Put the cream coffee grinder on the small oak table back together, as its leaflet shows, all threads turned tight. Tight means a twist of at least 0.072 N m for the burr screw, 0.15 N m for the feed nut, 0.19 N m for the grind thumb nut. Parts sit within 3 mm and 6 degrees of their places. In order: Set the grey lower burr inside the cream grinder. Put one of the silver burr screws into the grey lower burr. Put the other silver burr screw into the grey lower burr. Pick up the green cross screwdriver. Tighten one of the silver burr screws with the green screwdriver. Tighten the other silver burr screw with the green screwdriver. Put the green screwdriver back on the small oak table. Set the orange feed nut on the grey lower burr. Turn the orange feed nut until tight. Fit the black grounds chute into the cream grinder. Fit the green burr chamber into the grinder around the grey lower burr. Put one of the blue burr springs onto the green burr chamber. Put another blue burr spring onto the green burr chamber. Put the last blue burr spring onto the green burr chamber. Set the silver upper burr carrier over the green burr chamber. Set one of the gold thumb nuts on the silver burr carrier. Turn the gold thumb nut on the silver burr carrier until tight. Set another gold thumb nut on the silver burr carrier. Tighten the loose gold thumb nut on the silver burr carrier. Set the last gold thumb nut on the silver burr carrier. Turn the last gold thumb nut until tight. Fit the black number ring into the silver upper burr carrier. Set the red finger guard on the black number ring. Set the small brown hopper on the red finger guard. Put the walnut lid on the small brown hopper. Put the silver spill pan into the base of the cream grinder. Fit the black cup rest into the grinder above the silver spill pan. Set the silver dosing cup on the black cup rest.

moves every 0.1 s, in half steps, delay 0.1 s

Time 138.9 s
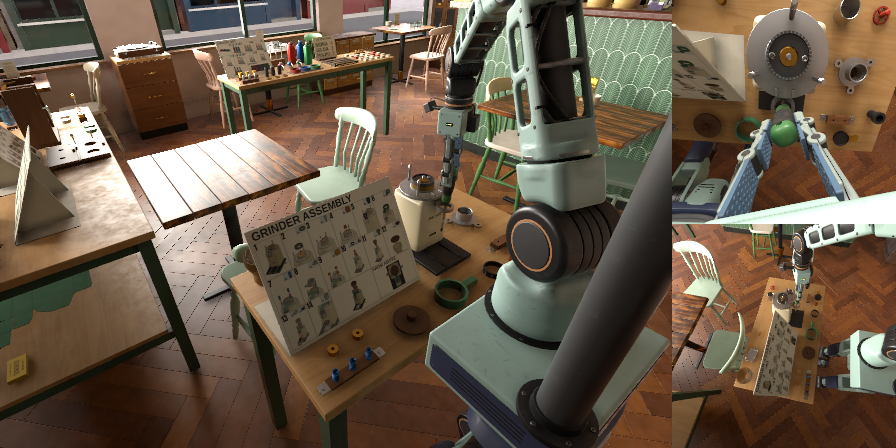C534 R568614475503600499557499582032e561499400

R503538499
R501536498
R500530500
R500522500
R502516501
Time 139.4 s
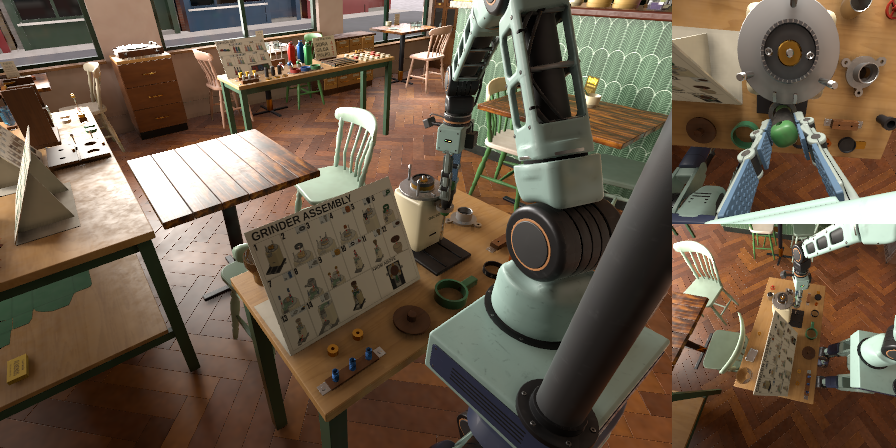C534 R568624475502600499557500582032e560502405

hold
hold
hold
R500500500500500500500
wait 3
R502500501500500500518
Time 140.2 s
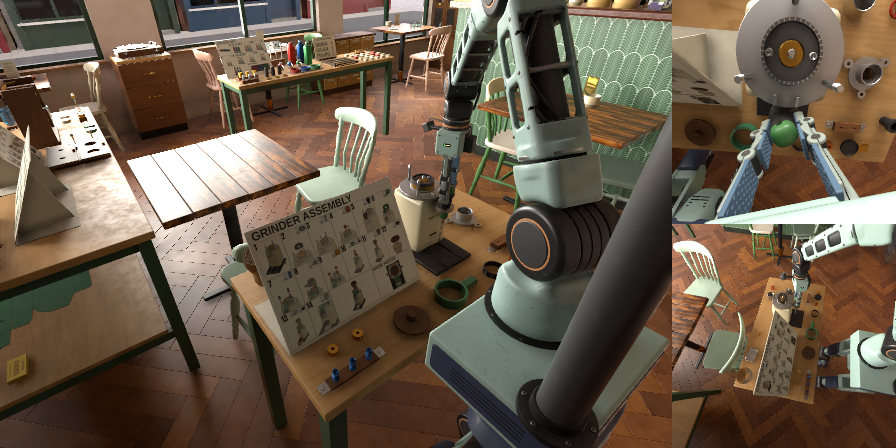C534 R567626475502600499557500582032e560503406

hold
hold
hold
hold
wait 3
R500500500502500501500
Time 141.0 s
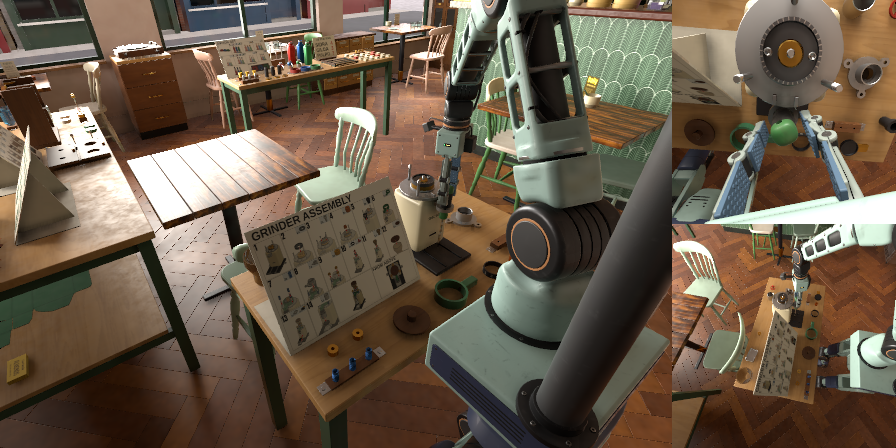C534 R568626475502600499557500582051e560503406

R501500498505500507500
R501500498512500516500
R502500496516500525500
R502502496520500531500
R503502499521500532500
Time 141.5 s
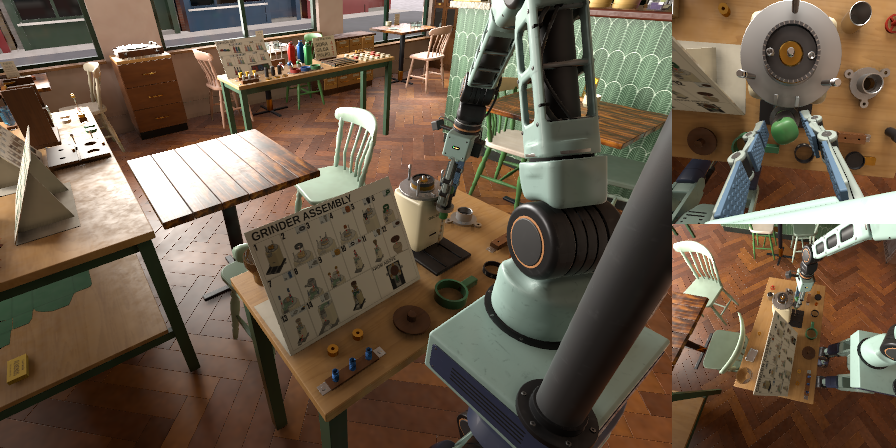C534 R568626474488599509557500582051e566500403

R504500497523500533500
R504500497523500533500
R505500498523500533500
R504500500520500534500
R503500499520500534500
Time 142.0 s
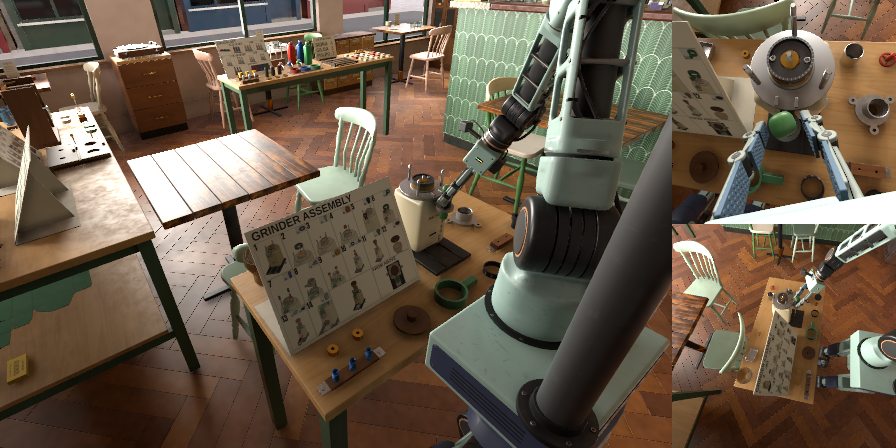C534 R569627474460587528557500582051e584498399

R503500499523500533500
R504500497521500529500
R505500498515500522500
R502500501509500512500
hold
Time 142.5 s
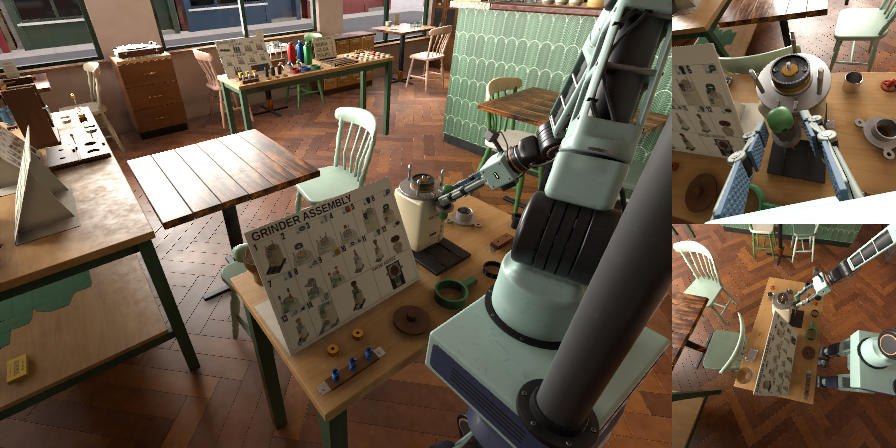C534 R571627473440568542557500582051e601504400

R500500500501500503500
R500500500501498503460
R500500500500500500460
R500500500500500500460
R498500499500500500460
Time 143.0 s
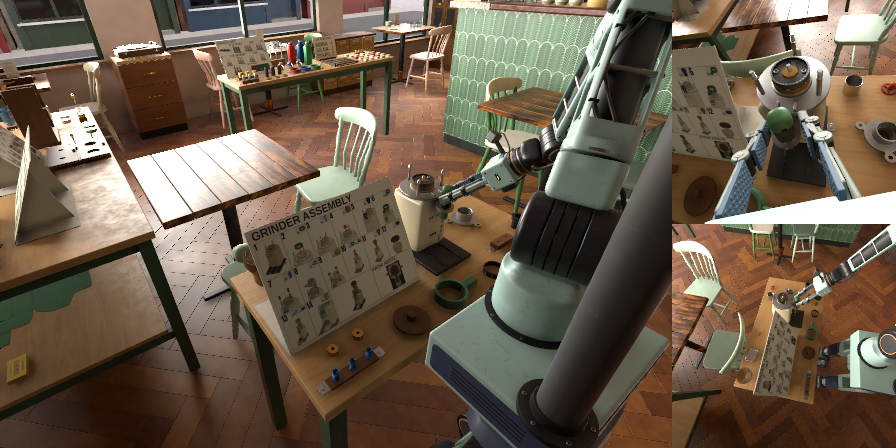C534 R570627474439567542557500582038e603505401

R502500501500500500490
R502500501500500500490
R502500501501500498490
hold
hold
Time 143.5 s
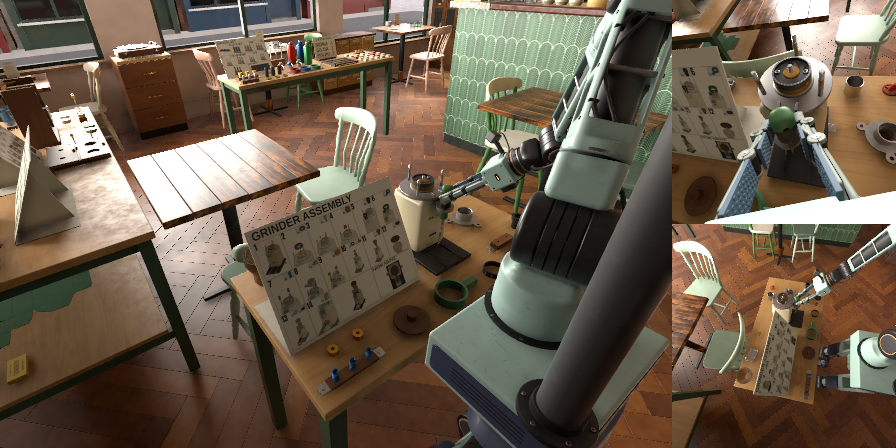C534 R570627473438567542556500583033e603505401

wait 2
R502478501
R503450499
R501422498
R498406499
R500398500
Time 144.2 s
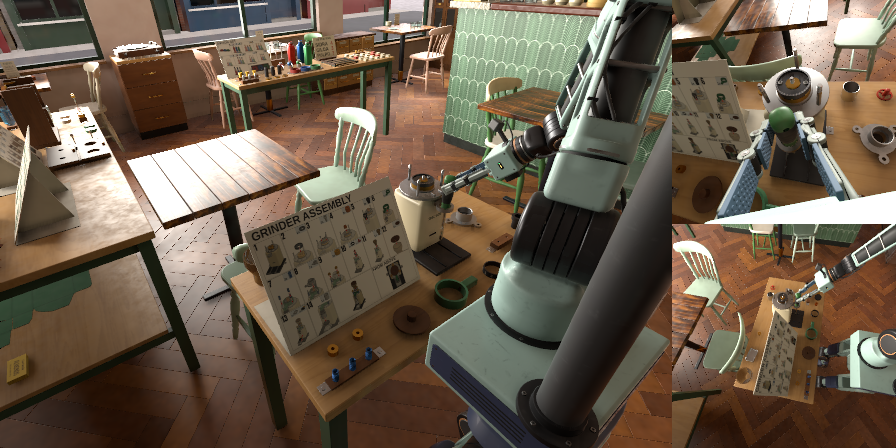C534 R571617473439567543557499582033e598499394

R500398500499500502500
R500400500
R499402502500496500500
R499420502495484493500
R500444500490470485500
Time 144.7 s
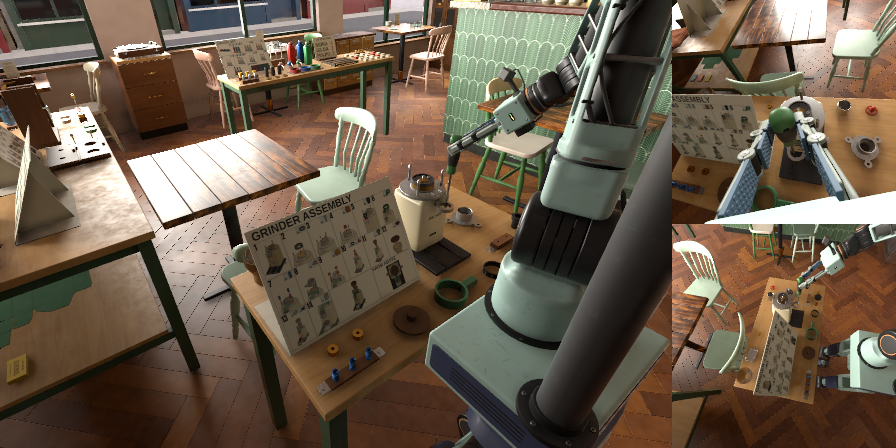C534 R570589473439567542556499583033e585490378

R503474499487458477500
R501500498488452471500
R501510498492450468500
R501514498494450469500
R503516499497450469500
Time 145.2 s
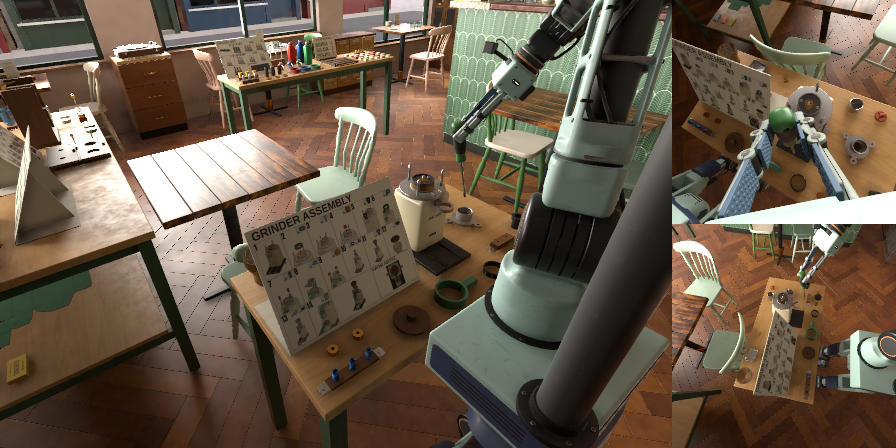C534 R571582473447584511520500598033e586493385

R502516501500450466500
R500514500505450466500
R500516500506450467500
R498516504510450469500
R493516508512450470500
